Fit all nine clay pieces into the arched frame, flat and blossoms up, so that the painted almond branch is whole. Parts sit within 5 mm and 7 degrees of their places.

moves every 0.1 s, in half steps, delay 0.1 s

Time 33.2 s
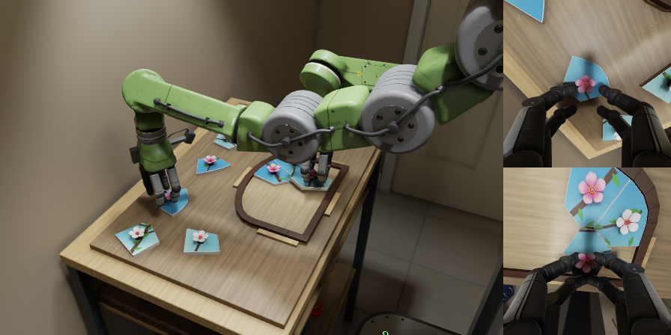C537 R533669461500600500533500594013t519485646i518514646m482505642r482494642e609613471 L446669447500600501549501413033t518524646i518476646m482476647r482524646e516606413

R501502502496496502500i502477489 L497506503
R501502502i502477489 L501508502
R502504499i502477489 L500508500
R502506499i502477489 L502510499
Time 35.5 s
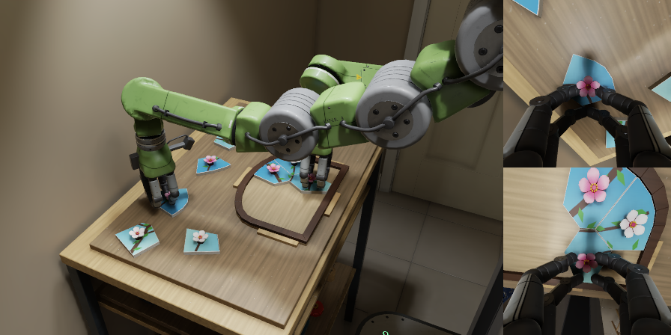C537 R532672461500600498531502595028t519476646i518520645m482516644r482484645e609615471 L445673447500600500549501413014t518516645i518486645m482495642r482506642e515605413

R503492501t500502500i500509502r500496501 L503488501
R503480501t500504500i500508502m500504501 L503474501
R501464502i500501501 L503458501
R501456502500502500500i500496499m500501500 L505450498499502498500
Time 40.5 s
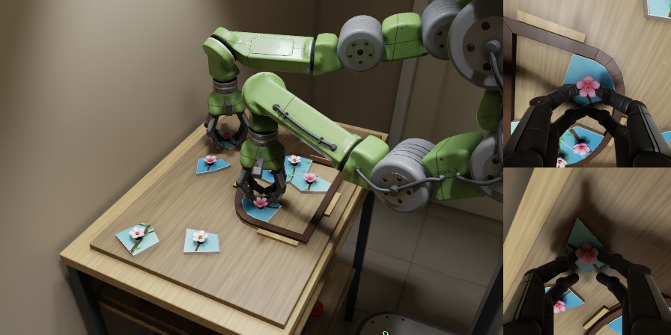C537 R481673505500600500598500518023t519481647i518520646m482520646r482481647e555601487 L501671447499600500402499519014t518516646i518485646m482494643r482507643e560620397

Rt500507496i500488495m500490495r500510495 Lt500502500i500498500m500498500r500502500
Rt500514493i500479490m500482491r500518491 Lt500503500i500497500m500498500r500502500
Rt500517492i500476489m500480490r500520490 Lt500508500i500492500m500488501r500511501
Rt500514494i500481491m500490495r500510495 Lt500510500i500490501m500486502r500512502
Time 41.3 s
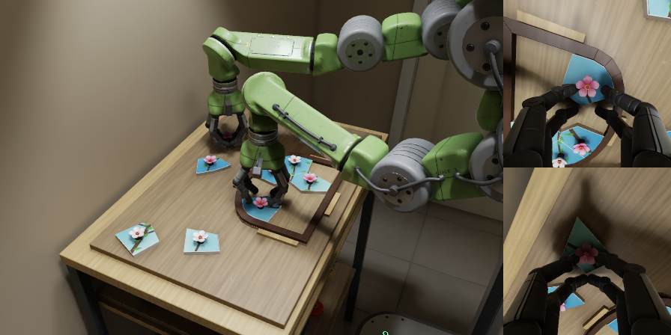C537 R481673505500600500598500518014t519485646i518515646m482507643r482494643e555601487 L501671447499600500402499519035t518528646i518477646m482478646r482521646e560620397

R504462498 L502468499t500491498i500512497m500510497r500490497
R505452498 L502458499500498500500t500485496i500522492m500520493r500480493
R512456488500506500500 L491462495500490500500t500500501i500498501m500496501r500504501
R521472473500516500500t500510496i500487496m500496498r500505498 L473476488500478500500t500503502i500491503
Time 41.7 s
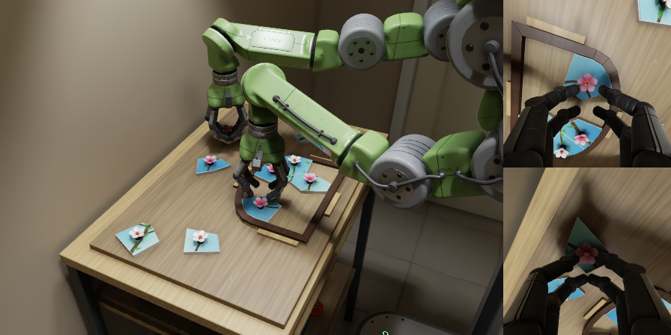C537 R481666505500600500598500518015t519485646i518516646m482507643r482494643e556600487 L501666447499600500402499518020t518521645i518485644m482486644r482514644e560618398

R533488451500530500500t500512495i500485494m500493497r500507497 L447488479500458500500
R547496427499546498500t500514494i500482493m500491496r500509496 L421496469500438500500
R559500411499558498500t500515493i500480491m500489495r500511494 L403498462500424500500
R565500404500562500500t500517492i500477490m500487493r500513493 L395498459500418500500
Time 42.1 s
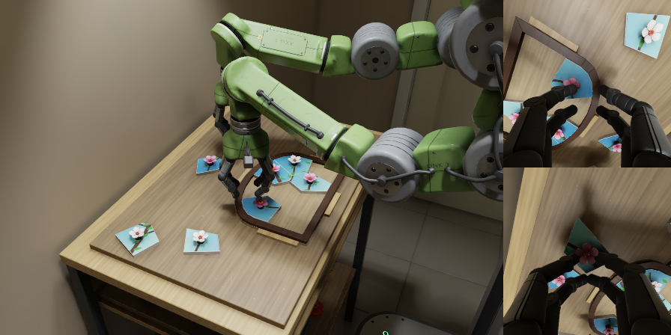C537 R487662495500600500600500496014t519485646i518516646m482506643r482494643e564605482 L490663443500600500401500489031t518524647i518477647m482477647r482523647e553616400

R569500398500566500500i500476489m500486493r500514492 L391498456498414501500
R571500397499566498500t500517492 L389498455498412501500
R571500397499566498500 L389496457499412503500
R569500398497566499500 L388496458499410503500
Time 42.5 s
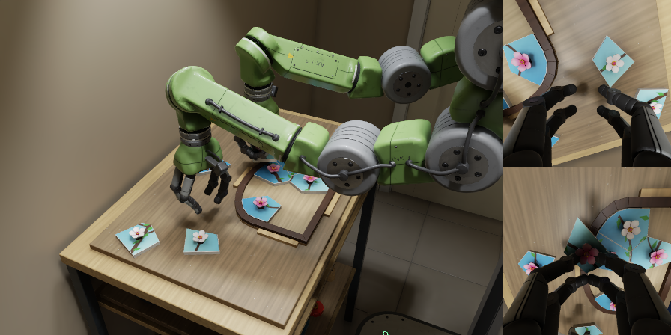C537 R501662474499600501587501451014t519486646i518515646m482506642r482495642e578614473 L467663434501600499426500432031t518524647i518476647m482476647r482524647e535614403

R568502400497564499500 L392498458501414502500
R564500407499562498500 L397498460502420504500
R556504419499552498500 L413500466500430504500
R542510440499538498500 L438504477500448504500
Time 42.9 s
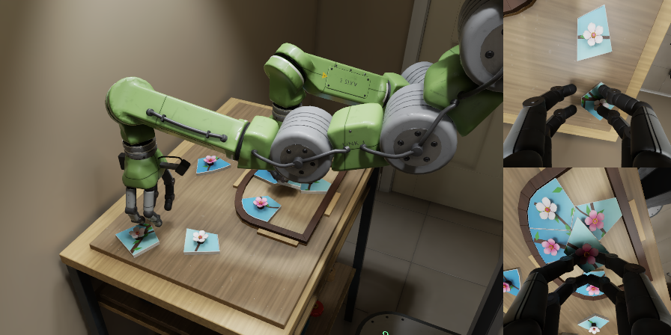C537 R515662452499600501555501417014t519486646i518515646m482506642r482495642e589620466 L443663425502600500481500402031t518524647i518476647m482476647r482524647e516606402

R528516464499524498500 L463512486499468503500
R513520485497512499500 L485520496501486502500
R505522496t500514493i500480491m500490495r500510495 L498520501
R503518501t500509496i500488495m500497499r500503499 L503516501
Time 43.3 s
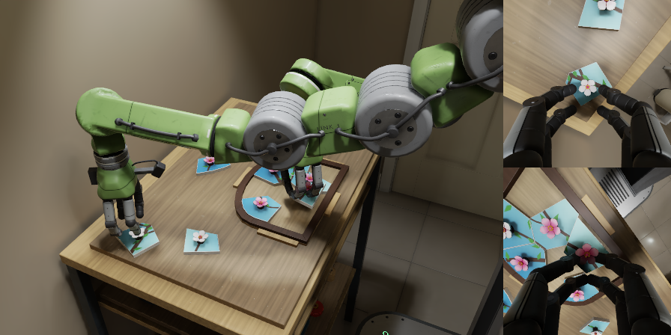C537 R521665443499600501537501407014t519486646i518515646m482506642r482495642e593623465 L433666421501600500507500400031t518524647i518476647m482476647r482524647e508600402

R503510501t500507497i500490497m500499500r500501500 L503508501
Rm500499500 L503502501
hold
hold
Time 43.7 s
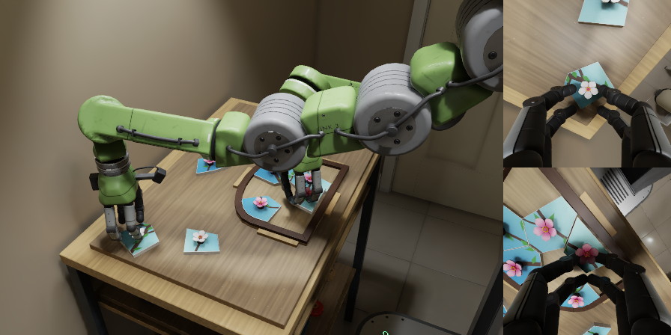C537 R521668443500600500537500407015t519485646i518516646m482507643r482494643e593624465 L433668421501600500507500400031t518524647i518476647m482476647r482524647e508601402

hold
hold
hold
L505496502
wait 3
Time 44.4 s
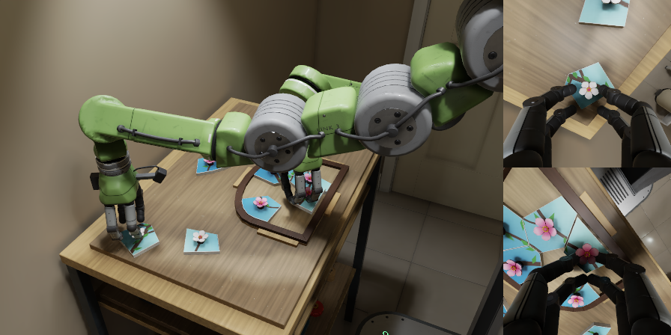C537 R521668443500600500537500407015t519485646i518516646m482507643r482494643e593624465 L433668421501600500507500400031t518524647i518476647m482476647r482524647e508601402

R503500501 L502500499
R503502501499502498500 L501504497499498503500
R503502501 L503506497
R503504501 L504508498
R503506501 L504508500
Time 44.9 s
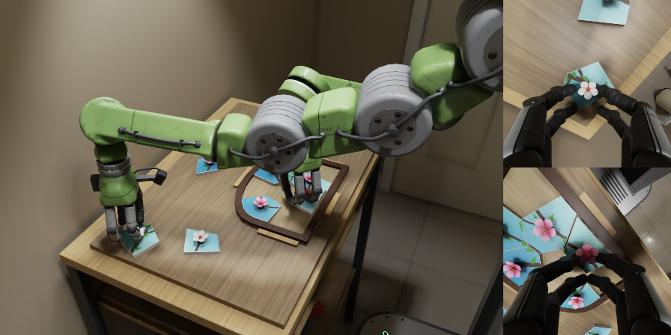C537 R521669443500600500536499407015t519485646i518516646m482507643r482494643e593624465 L433669421500600500508500400031t518524647i518476647m482476647r482524647e508602402

R504506500 L505510502
R505506502 L503510501
R508506503 L503508501
R507506501 L504504500
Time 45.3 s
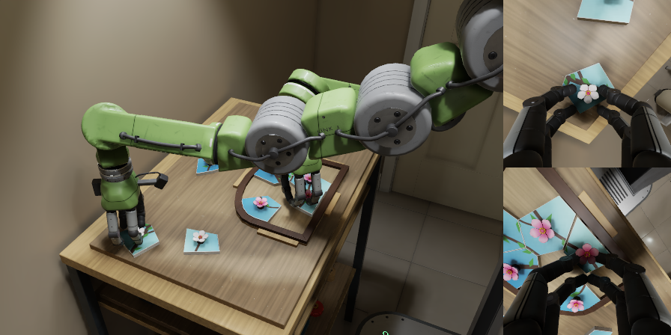C537 R521670443500600500537499407015t519485646i518516646m482507643r482494643e593625465 L433672421500600500508500400031t518524647i518476647m482476647r482524647e508602402

R504506500
hold
Ri500489496
hold
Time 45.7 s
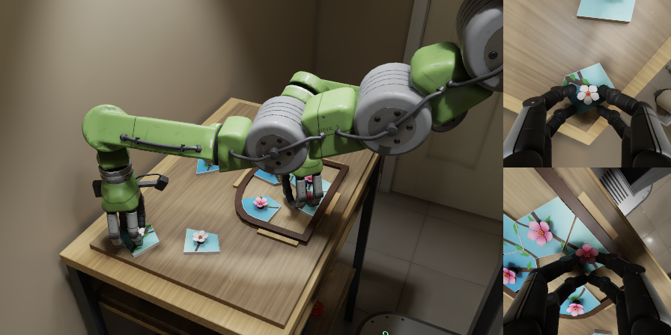C537 R522671444500600500537499407015t518485646i518516646m482507643r482494643e594625465 L433673421500600500508500400032t518524647i518476647m482476647r482524647e508602402

hold
Rt500505498i500493497m500499499r500501499 Lt500496500i500504500m500504500r500496500
Rt500501500i500498500m500499500r500501500 Lt500490500i500510500m500510500r500490500
Rt500499500i500501500m500501500r500499500 Lt500498499i500503499m500503499r500497499
Rt500498500i500501500m500502500r500498500 Lt500493497i500512496m500512496r500489496
R503502501t500498500i500502500m500502500r500498500 Lt500488494i500518492m500518492r500482492
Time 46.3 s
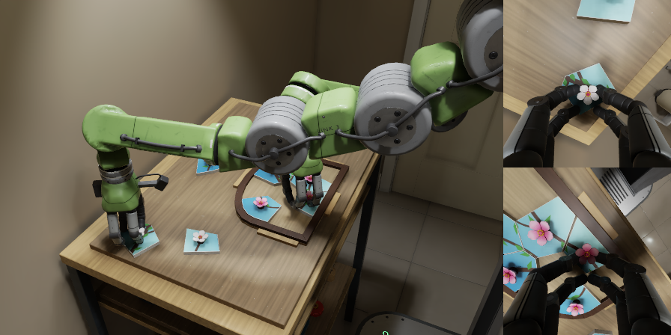C537 R522671444500600500537499407017t518484646i518517646m482508643r482493644e594625465 L433673421500600500508500400021t518519646i518482646m482482646r482518646e508602402

Rt500497500i500503500m500503500r500497500 Lt500482493i500525489m500525489r500475489
Rt500492500i500508500m500510501r500489501 Lm500518492r500482492
Rt500490500i500510500m500512502r500488502
Rt500490501i500510501m500511503r500489503 Lt500484493
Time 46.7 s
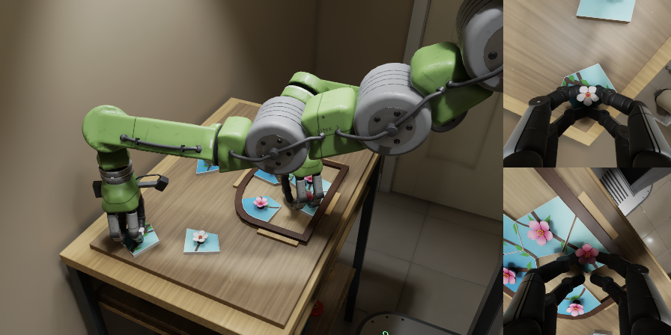C537 R522672444501600500536499407024t518480646i518520646m482514644r482486644e594625465 L433673421500600500508500400014t518516645i518486645m482495642r482505641e508602402

Rt500493501i500508501m500507502r500493502
R503496501t500494501m500504501r500495501 L503492501r500488494
R503484501t500499500i500500501m500499500r500499500 L503480501
R502472499t500507499i500490498m500492498r500508498e495480498 L503466501e498498501
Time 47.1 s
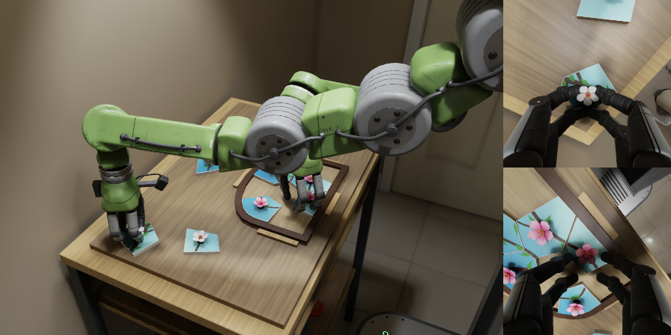C537 R522671444501600500537499407041t518471646i518529646m482523646r482477646e594625465 L433672421500600500508500400014t518516645i518486645m482495642r482506641e508602402

R502460499500498500500t500515496i500480494m500483494r500518494e496486500 L504454500e500488500
R499458503500494500500t500501501i500499501m500504501r500497501 L512452501
R488470512500486500500t500497501i500505502 L529466502500498500500
R475486522500472500500 L549484507499494498500
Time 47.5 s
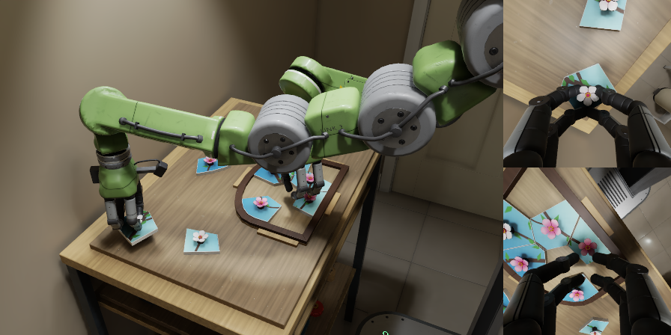C537 R521663444500600500539499408023t518479645i518518645m482516644r482484645e593622465 L435663421499600500508500400014t518516645i518486645m482495642r482506641e509601402

R459494531500456500500t500499501m500505501r500495501 L574494509499490498500
R446498541500444500500 L595496513500486500500
R438498549501436502500 L610500513499484498500
R437498550501432502500 L615498513499484498500
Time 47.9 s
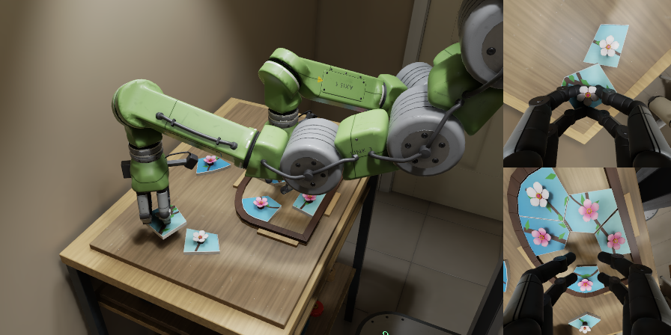C537 R511663451501600500568499427032t518476647i518524646m482524647r482476647e585618465 L451662423499600500517500401014t518516645i518486645m482495642r482506641e522612401

R435498550501430502500 L616500515499484498500
R435498550501430502500 L616500515499484498500
R435498550499430503500 L616500515498484496500
R435498550499430503500 L616500515498484496500
